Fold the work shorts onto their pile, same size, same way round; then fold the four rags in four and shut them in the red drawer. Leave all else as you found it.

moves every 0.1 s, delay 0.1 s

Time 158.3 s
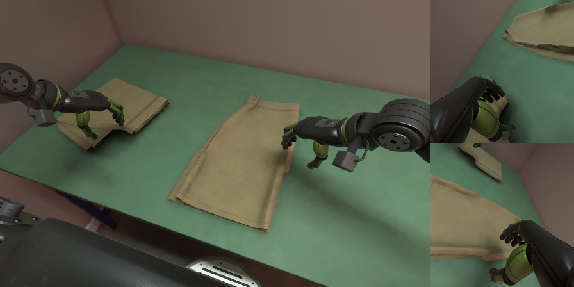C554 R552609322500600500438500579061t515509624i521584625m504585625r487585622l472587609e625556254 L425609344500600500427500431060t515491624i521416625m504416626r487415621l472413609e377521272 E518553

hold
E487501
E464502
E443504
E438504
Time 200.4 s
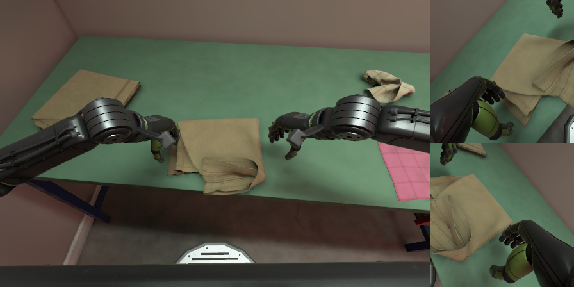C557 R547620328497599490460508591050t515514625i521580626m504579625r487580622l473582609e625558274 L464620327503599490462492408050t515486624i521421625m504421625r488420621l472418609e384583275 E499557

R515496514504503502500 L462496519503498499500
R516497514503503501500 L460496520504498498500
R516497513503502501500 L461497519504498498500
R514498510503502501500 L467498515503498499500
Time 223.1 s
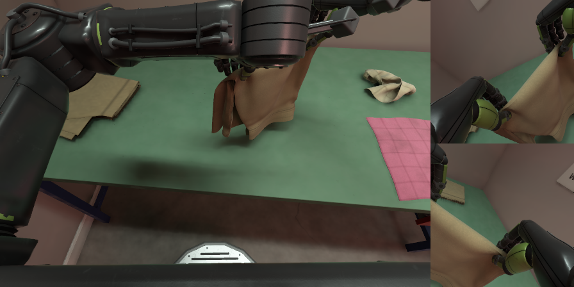C557 R552570368479597514437475574003t519532625i523552626m504550626r487547622l473549609e619548284 L513570341501597525520524405003t517466625i521446626m505449627r487453622l472451609e443542316 E499557

hold
hold
hold
hold
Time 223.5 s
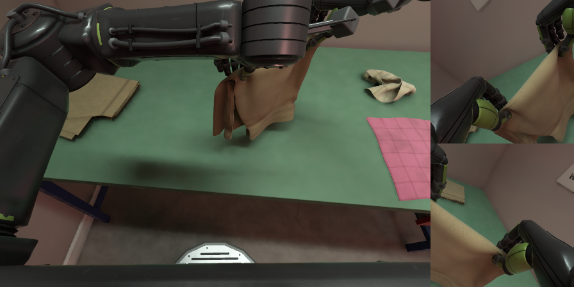C557 R552570368479597514437475574003t519532625i523552626m504550626r487547622l473549609e619548284 L513570341501597525520524405003t517466625i521446626m505449627r487453622l472451609e443542316 E499557

hold
hold
hold
hold
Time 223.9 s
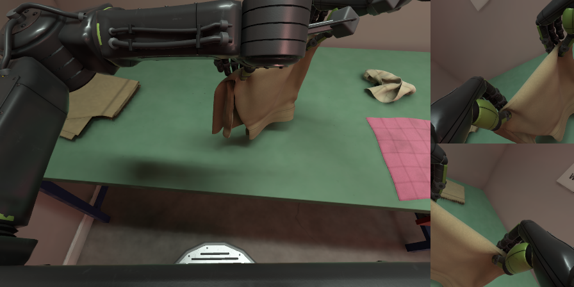C557 R552570368479597514437475574003t519532625i523552626m504550626r487547622l473549609e619548284 L513570341501597525520524405003t517466625i521446626m505449627r487453622l472451609e443542316 E499557

hold
hold
hold
hold
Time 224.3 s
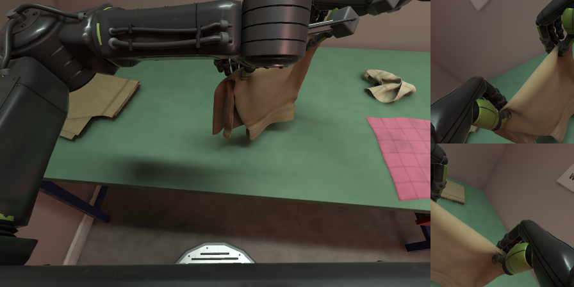C557 R552570368479597514437475574003t519532625i523552626m504550626r487547622l473549609e619548284 L513570341501597525520524405003t517466625i521446626m505449627r487453622l472451609e443542316 E499557

hold
Li499512495
B502500506
B505500516
B509500529
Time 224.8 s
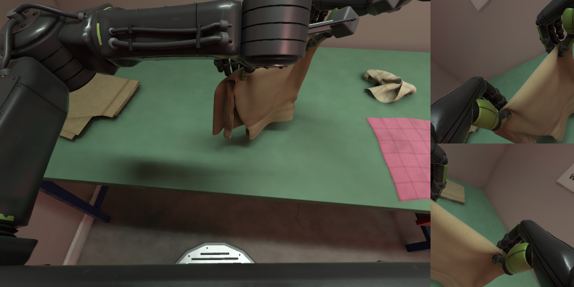C557 R552570369478597514437475574003t519532625i523552626m504550626r487547622l473549609e618548286 L513570341501597525520524405003t517466625i520446626m505449627r487453622l472451609e442542316 E499557

B513501541
B516502551
B519502559
B521502567
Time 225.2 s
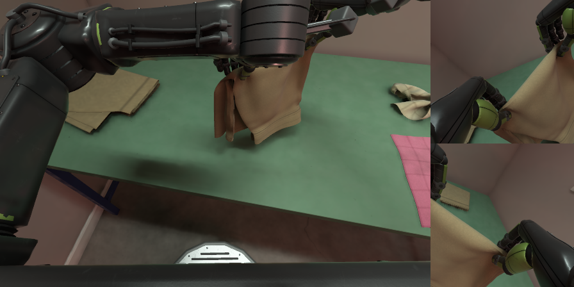C557 R552570369478597514437475574003t519532625i523552626m504550626r487547622l473549609e618548285 L513570342501597525520524405003t517466625i520446626m505449627r487453622l472451609e442542316 E499557

B522502572
B523502575
B524502576
B524502575
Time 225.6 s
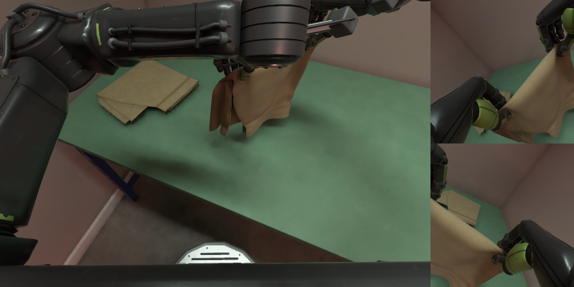C557 R552570368479597514437475574003t519532625i523552626m504550626r487547622l473549609e618548284 L513570341501597525520524405003t517466625i520446626m505450627r487453622l472451609e442542316 E499557

B522502571
B520502565
B518502558
Rm500493497 B516501549
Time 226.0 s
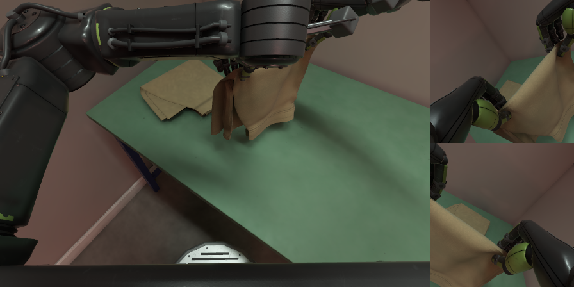C557 R552570368479597514437475574003t519532625i523552626m504550626r487547621l473549609e618547283 L513570341501597525520524405003t517466625i520446626m505450627r487453622l472451609e442542315 E499557

B512501538
B508501526
Rt498524492 B504500514
hold
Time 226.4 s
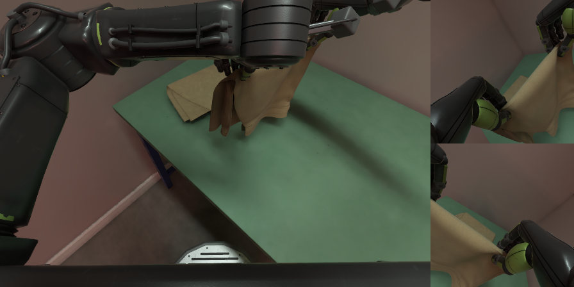C557 R553570368479597514437475574003t519532625i523552626m503549626r487547621l473549609e619547283 L513570341501597525520524405003t517466625i520446626m505450627r487453622l472451609e443542315 E499557

hold
Rt498524491
hold
hold
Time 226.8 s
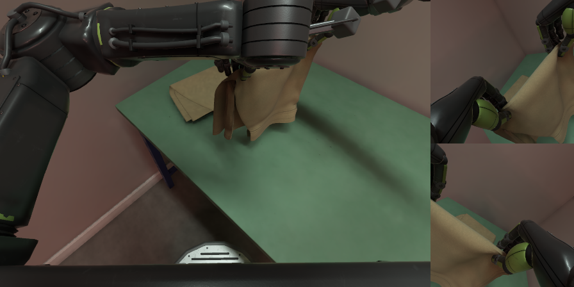C557 R552570368478597514437475574003t519533625i523552626m503549626r487547621l473549609e618548284 L513569341501597525520524405003t517466625i520446626m505450627r487453622l472451609e442542316 E499557

hold
hold
hold
hold
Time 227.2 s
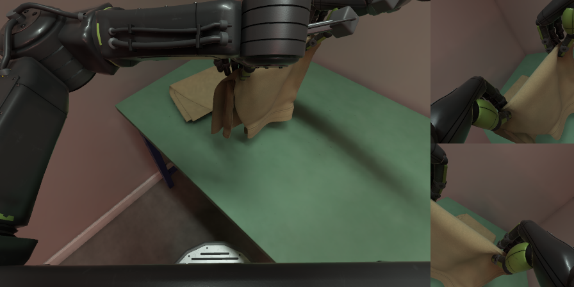C557 R552570368479597514437475574003t519533625i523552626m503549626r487547621l473549609e619548284 L513570341501597525520524405003t517466625i520446626m505450627r487453622l472451609e443542316 E499557

hold
hold
E498497
E491481
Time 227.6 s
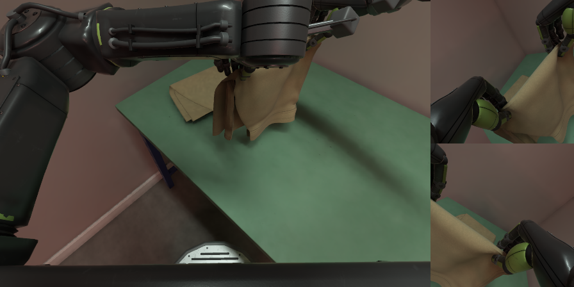C557 R552570368479597514437475574003t519533625i523552626m503549626r487547621l473549609e619548284 L513570341501597525520524405003t517466625i520446626m505450627r487453622l472451609e443542316 E499557

E482460
E478448
E482457
hold
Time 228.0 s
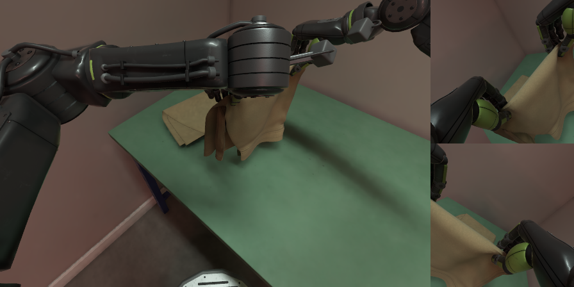C548 R543573369478597513432475569003t519533625i523552626m503549626r487547621l473549609e615550290 L506572340499597525526524407003t517466625i520446626m505450627r487453622l472451609e437545309 E495548

hold
hold
hold
hold
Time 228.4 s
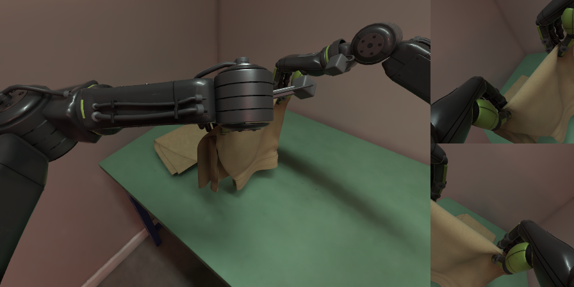C545 R539574370477597512430475567003t519533625i523552626m503549626r487547621l473549609e613551292 L503574339499597525529524407003t517466625i520446626m505450627r487453622l472451609e435546307 E494544

hold
hold
hold
hold
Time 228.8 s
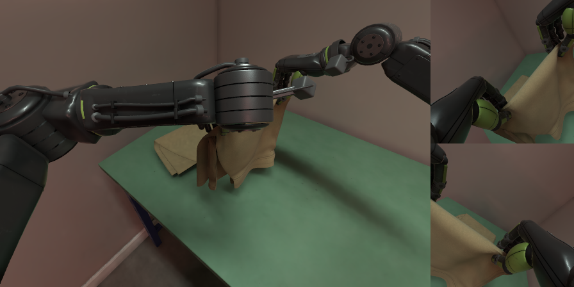C545 R539574370477597512430475567003t519533625i523552626m503549626r487547621l473549609e613551292 L503574339499597525529524407003t517466625i520446626m505450627r487453622l472451609e435546307 E494544

hold
hold
hold
hold
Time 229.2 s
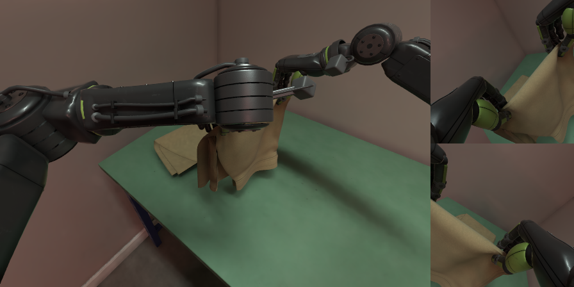C545 R539574370477597512430475567003t519533625i523552626m503549626r487547621l473549609e613552292 L503574339499597525529524407003t517466625i520446626m505450627r487453622l472451609e435546307 E494544

hold
hold
hold
hold
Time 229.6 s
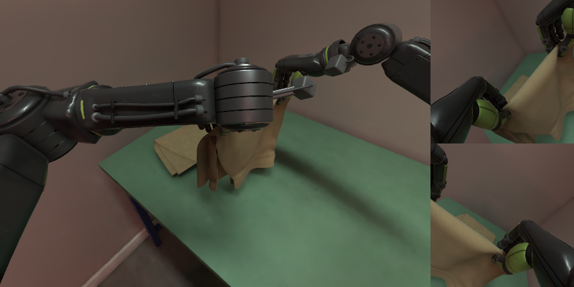C545 R539574370477597512430475567003t519533625i523552626m503549626r487547621l473549609e613551292 L503574339499597525529524407003t517466625i520446626m505450627r487453622l472451609e435546307 E494544

hold
hold
hold
hold
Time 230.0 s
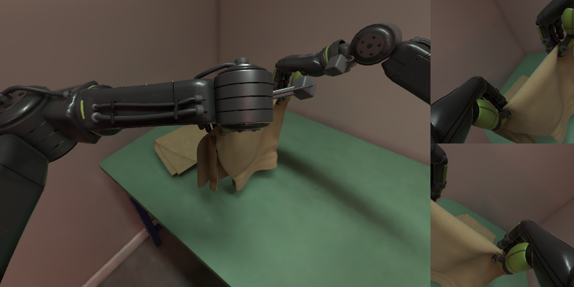C545 R539574370477597512430475567003t519533625i523552626m503549626r487547621l473549609e613551292 L503574339499597525529524407003t517466625i520446626m505450627r487453622l472451609e435546307 E494544

hold
hold
hold
hold
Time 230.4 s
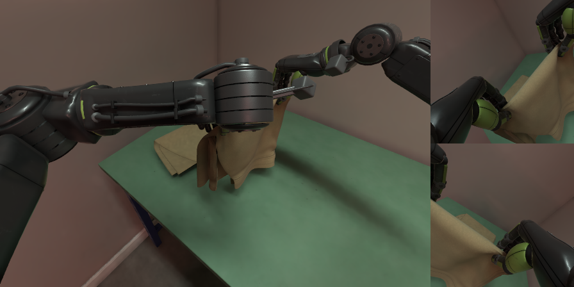C545 R539574370477597512430475567003t519533625i523552626m503549626r487547621l473549609e613551292 L503574339499597525529524407003t517466625i520446626m505450627r487453622l472451609e435546307 E494544

hold
hold
hold
hold
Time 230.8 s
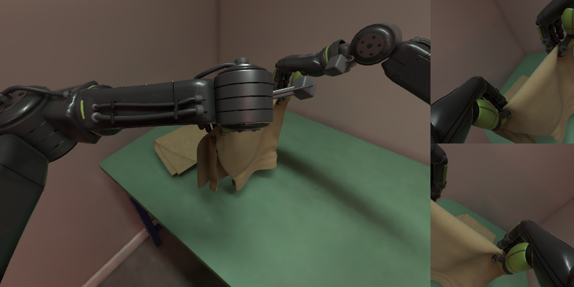C545 R539574370477597512430475567003t519533625i523552626m503549626r487547621l473549609e613551292 L503574339499597525529524407003t517466625i520446626m505450627r487453622l472451609e435546307 E494544

hold
hold
hold
hold
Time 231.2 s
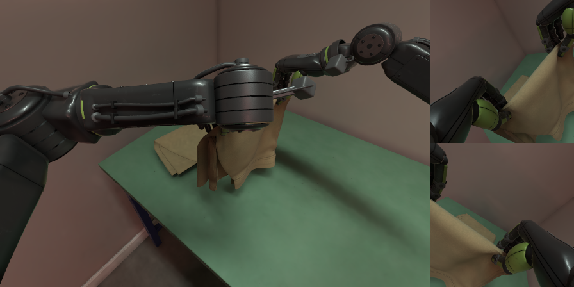C545 R539574370477597512430475567003t519533625i523552626m503549626r487547621l473549609e613551292 L503574339499597525529524407003t517466625i520446626m505450627r487453622l472451609e435546307 E494544

R497501501 L497502502
R494505504499500499500 L494505505499500500500e493497499
R491509508 L491509508498500499500e488494498
R489511510499500498500 L488511511e485492497
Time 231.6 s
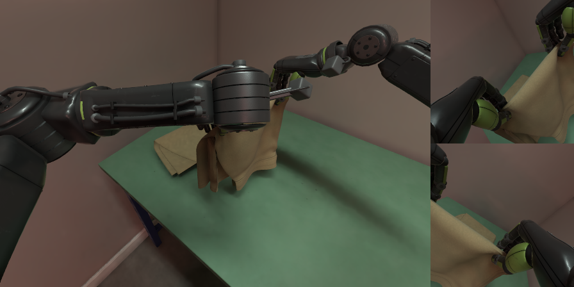C545 R538576371478597511430476568003t519533625i523552626m503549626r487547621l473549609e611552294 L501576341499597524529523407003t517466625i520446626m505450627r487453622l472451609e432545307 E494544

R488513511499500498500 L488512512499501499500e487494497
R488513511499501498500 L488512512498501499500e486498497
R489512511499501499500 L489512512
R489512511498500499500 L489513512498500499500
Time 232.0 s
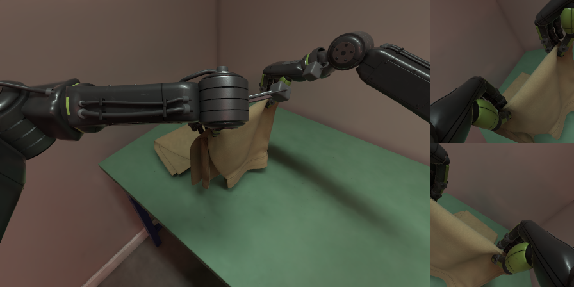C545 R534581376481598510430479568003t519533625i523552626m503549626r487547621l473549609e607553298 L498581346500598521528520406003t517466625i520446626m505450627r487453622l472451609e428543306 E494544

R488512511498500498500 L488512512
R487513511 L488513512499501499500
R488512511499500499500 L487513512499500499500
R489512511499500498500 L488513511498500499500
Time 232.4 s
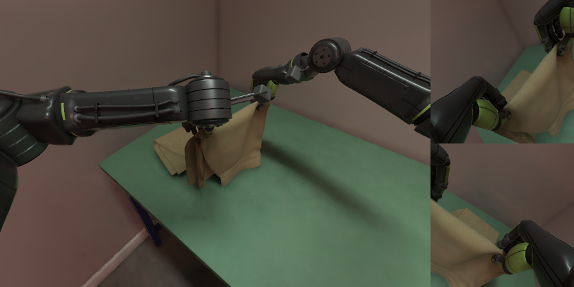C545 R529587381482598507430482569003t519533625i523552626m503549626r487547621l473549609e601555303 L493587351501598519528518406003t517466625i520446626m505450627r487453622l472451609e423547305 E494544

R488512511 L489512511498500499500
R488512512499500499500 L488512512499500499500
R488513512499500499500 L488512512499500499500
R488512511499500499500 L487512512499500499500
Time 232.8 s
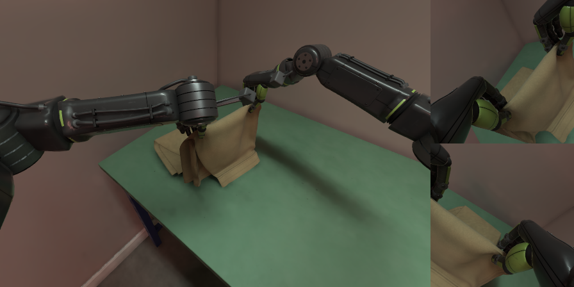C545 R524594388485599505429485569003t519533625i523552626m503549626r487547621l473549609e592557309 L488594358502599516528514405003t517466625i520446626m505450627r487453622l472451609e419552304 E494544

R488512511499500498500 L488513512499500500500
R488512512499501498500 L488513512498500500500
R488513512499501499500 L488512512498500499500
R488513512499500499500 L488512512
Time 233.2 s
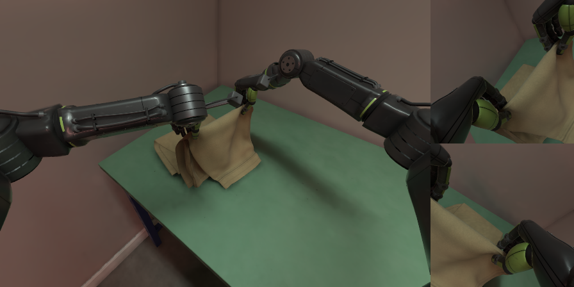C545 R520600394487599503429488570003t519533625i523552626m503549626r487547621l473549609e583560313 L483600364503599513528511405003t517466625i520446625m505450627r487453622l472451609e417555303 E494544

R488512512499500499500 L488512512499500499500
R488512511499500499500 L488511512
R490510509 L490509509499500500500
R493506506500500499500 L493506506
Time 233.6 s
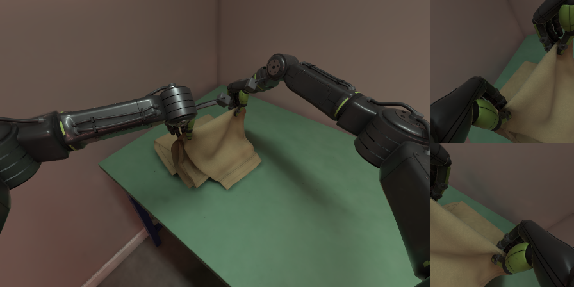C545 R515606399488599501429490570003t519533625i523552626m503549626r487547621l473549609e573562317 L478606369504599511528509405003t517466625i520446625m505450627r487453622l472451609e415558302 E494544

R497502502 L497502503
hold
hold
L500498498500500499500
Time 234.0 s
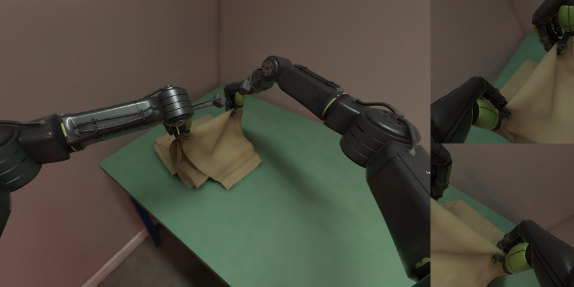C545 R514607401489599501429491570003t519533625i523552626m503549626r487547621l473549609e571562317 L477607371504599511528509404003t517466625i520446625m505450627r487453622l472451609e415559302 E494544

hold
hold
R499498497
hold
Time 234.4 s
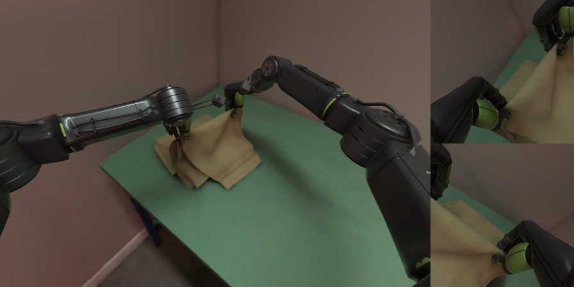C545 R514607401489599502429491570003t519533625i523552626m503549626r487547621l473549609e571562317 L477607371505599510528509404003t517466625i520446625m505450627r487453622l472451609e415559302 E494544

hold
hold
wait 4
R501498497 L500499498 B501500500
R502498497 L501499497 B502501500
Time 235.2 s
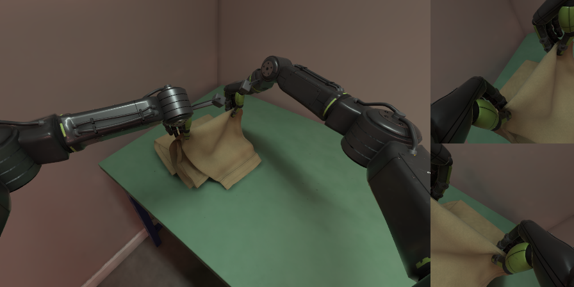C545 R514607401489599502429491570003t519533625i523552626m503549626r487547621l473549609e571562317 L477607371505599510528509404003t517466625i520446625m505450627r487453622l472451609e415559302 E494544

R503499496 L502499496 B503502500
R502499495e503497500 L503499496 B503503500
R503498494 L504499495 B504504500
R504497493 L505499493 B506505500
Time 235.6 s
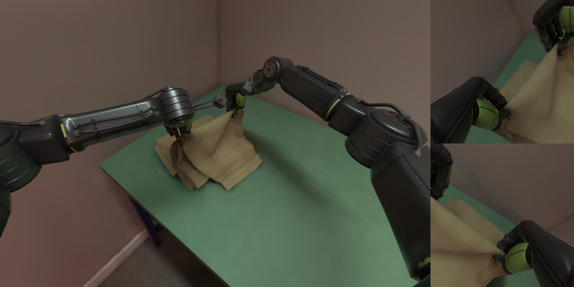C545 R515607399489599501429491570003t519533625i523552626m503549626r487547621l473549609e574561316 L478607369504599510528509404003t517466625i520446625m505450627r487453622l472451609e415559302 E494544

R506499492 L505499492 B507505500
R506499492 L506499492 B508506500
R508498491 L508499491 B509507500
R508498490 L508498490 B509507500
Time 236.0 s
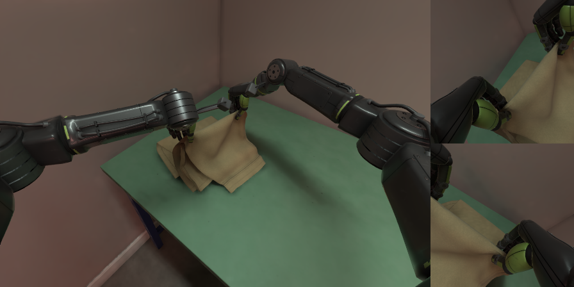C545 R517607397489599502429491570003t519533625i523552626m503549626r487547621l473549609e578562315 L481607367504599510528509404003t517466625i520446625m505450627r487453622l472451609e416559302 E494544

R508498489 L508499490 B510508501
R509497489 L509499489 B511508501
R509498489 L509499489 B511509500
R510499488 L510499489 B511509500
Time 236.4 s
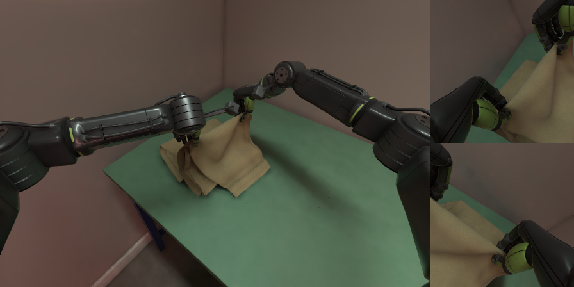C545 R522607393489599502429491570003t519533625i523552626m503549626r487547621l473549609e586562313 L485607363505599510528509404003t517466625i520446625m505450627r487453622l472451609e418560304 E494544

R511498487 L511498487 B512509500
R510497487 L510498487 B513510500
R511498487 L511499487 B513510500
R510499487500500499500 L511500487 B513510500
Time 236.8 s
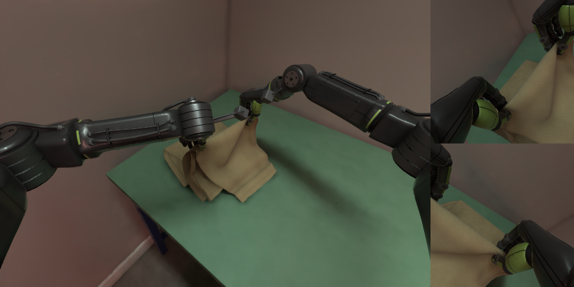C545 R526607388488599501429491570003t519533625i523552626m503549626r487547621l473549609e591562309 L489607358505599511528509404003t517466625i520446625m505450627r487453622l472451609e421560304 E494544

R511498487 L511499487 B513510501
R511498487 L511498487 B514511501
R511498487 L511499487e508498502 B513510500
R510499487 L510499487 B513510500
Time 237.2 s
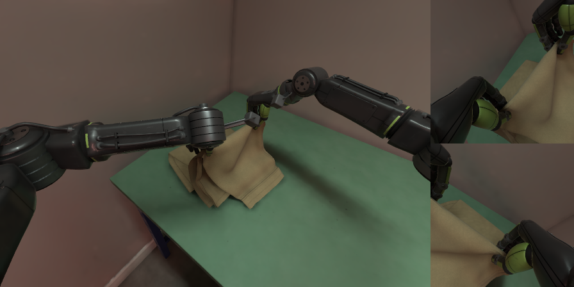C545 R531607383489599501429491570003t519533625i523552626m503549626r487547621l473549609e598562305 L495607353505599510528509404003t517466625i520446625m505450627r487453622l472451609e424561305 E494544

R511498487 L511498487 B513510500
R511498487 L511499487 B513510500
R510498488 L509499489 B512509500
R509498489 L509499488 B511509500
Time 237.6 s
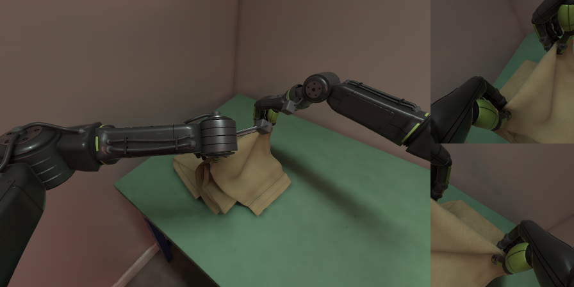C545 R536608378489599501429491570003t519533625i523552626m503549626r487547621l473549609e604562301 L499608348505599510528509404003t517466625i520446625m505450627r487453622l472451609e428561306 E494544

R509498489 L509499488 B511509500
R508498489 L508499489 B510508500
R507499490 L507499491 B510507501
R507499491 L507499491 B509507501
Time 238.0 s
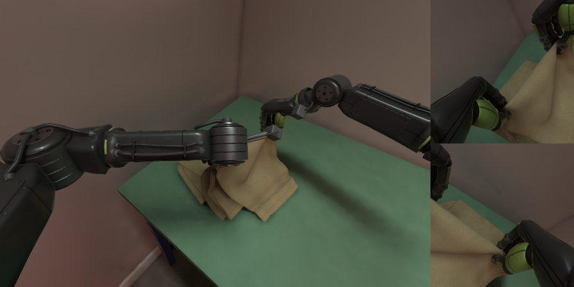C545 R540608373489599501429491570003t519533625i523552626m503549626r487547621l473549609e608562297 L504608343505599510528509404003t517466625i520446625m505450627r487453622l472451609e432562306 E494544

R507498492 L507499492 B508506500
R505498493 L506499492 B507505500
R505498493 L505498493 B506505500
R504498494 L504499494 B505504500
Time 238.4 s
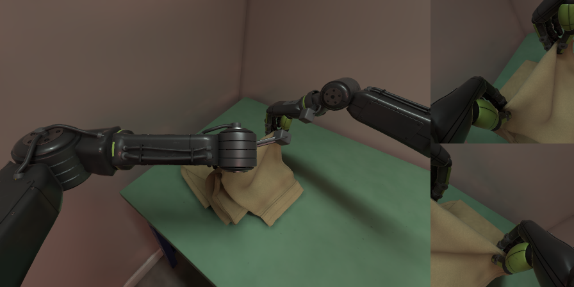C545 R544608370489599501429491570003t519533625i523552626m503549626r487547621l473549609e612562293 L507608340505599510528509404003t517466625i520446625m505450627r487453622l472451609e435563307 E494544

R502498495 L502499495 B504503500
R502499496 L502499496 B503503500
R502499497e502498498 L501499497 B502502500
R500498497e500496501 Le502495501
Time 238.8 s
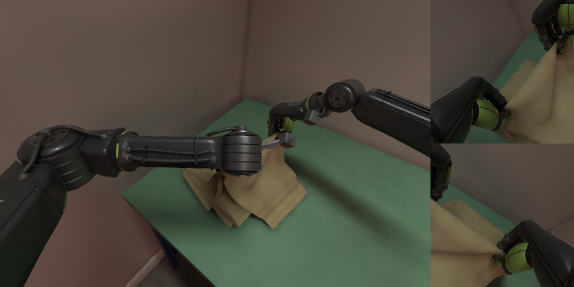C545 R545608368489599501429491570003t519533625i523552626m503549626r487547621l473549609e613562292 L509608339505599510528509404003t517466625i520446625m505450627r487453622l472451609e436563307 E494544

L499498498
hold
hold
hold
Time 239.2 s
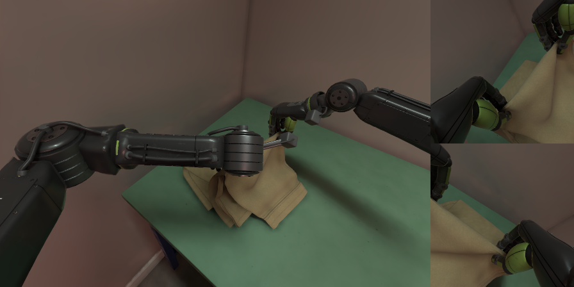C545 R545607368489599501429491570003t519533625i523552626m503549626r487547621l473549609e613560292 L509607338505599510528509404003t517466625i520446625m505450627r487453622l472451609e436561307 E494544

hold
R497501501 L497501501
R495504504 L495504503
R493507507 L493508507
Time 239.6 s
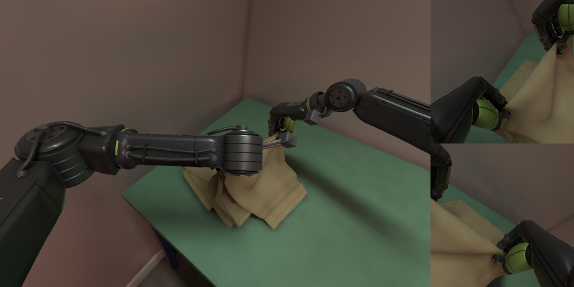C545 R545608369489599501429491570003t519533625i523552626m503549626r487547621l473549609e612560293 L508608339505599510528509404003t517466625i520446625m505450627r487453622l472451609e435562307 E494544

R491509509499500499500 L491510509499500500500
R490510510 L490511510
R490510510 L489510511
R490510510 L489510510500500499500
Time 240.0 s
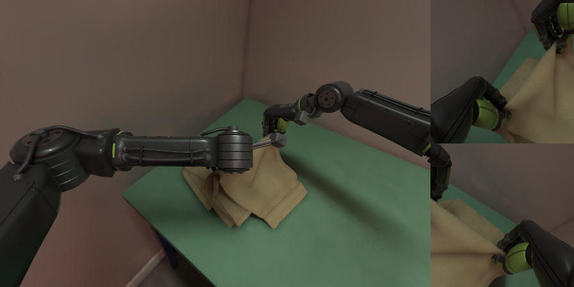C545 R542612373490599500429493570003t519533625i523552626m503549626r487547621l473549609e609562296 L505612343504599509528507404003t517466625i520446625m505450627r487453622l472451609e433564307 E494544

R490510510500500499500 L490510510
R490510510 L490510510499500500500
R489510510 L490510510
R489509510 L489509511
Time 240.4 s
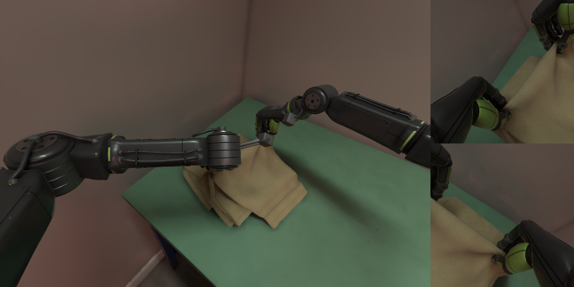C545 R538617378491600499429494570003t519533625i523552626m503549626r487547621l473549609e603565301 L501617348505600508528506404003t517466625i520446625m505450627r487453622l472451609e430566306 E494544

R490508511500501499500 L489509511500500499500
R489508511499501499500 L489509511499500499500e495500499
R489509510499500499500 L489509510e496501499
R489509510 L489508511499500500500
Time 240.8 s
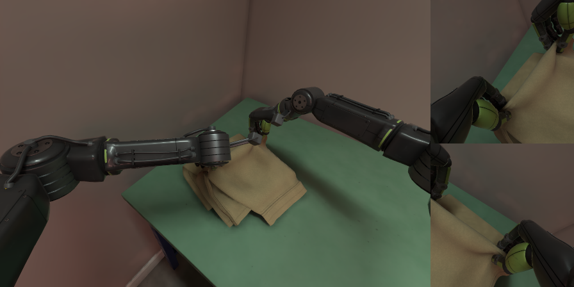C545 R534622383491600499429495570003t519532625i523552626m503549626r487547621l473549609e597567305 L497622353505600507528505404003t517466625i520446625m505450627r487453622l472451609e427567305 E494544

R489509511499500499500 L489509511499500499500
R489508511499500498500 L489508512499500499500
R488508511499500498500i497485494 L488508512499500500500
R488508511 L488507511498500499500
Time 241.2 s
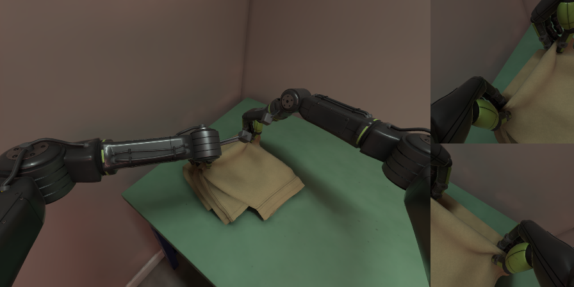C545 R529626388493600497429497570003t519532625i523552626m503549626r487547621l473549609e588569310 L493627358506600505528503404003t517466625i520446626m505450627r487453622l472451609e425569304 E494544

R489508510499500499500 L489507511
R491506508t498526491i497485494m501493497 L491506509499500500500
R493504505500500499500 L493504506
Rm501493496 L496501502
